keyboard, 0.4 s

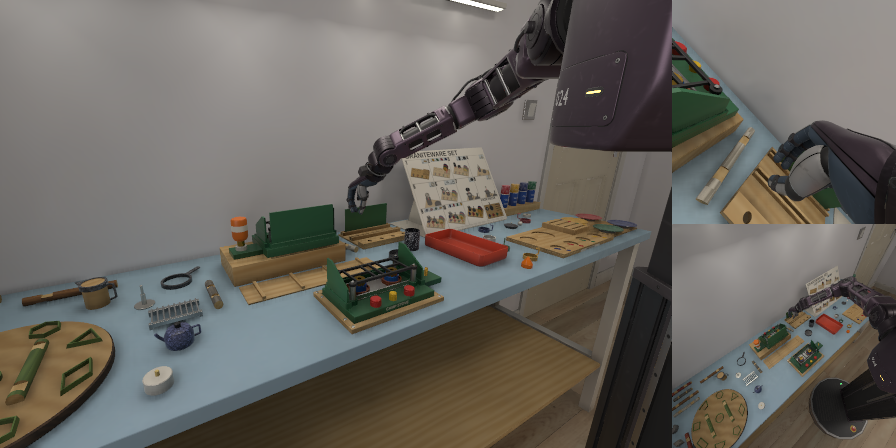R 62 242 942, -1 100 0, -60 -1 80, 14, tips 13 26 104, 20 53 105, 5 53 105, -9 34 56, -18 33 50. Base. Camera 355, 0 29 96, 100 1 0

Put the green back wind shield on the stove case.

> d34 r16 w74 e5 x1
